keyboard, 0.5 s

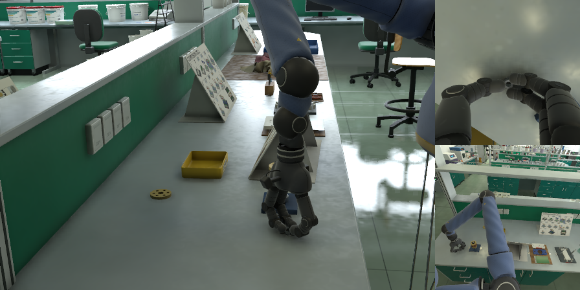R 153 584 1171, 1 100 -1, -56 1 83, 3, tips 0 -15 158, 15 12 160, -15 9 159. Camera 590, -1 30 95, 100 3 0

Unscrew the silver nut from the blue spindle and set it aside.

> f1 z12 thumb 0 -9 1 index 0 11 2 middle 0 12 2
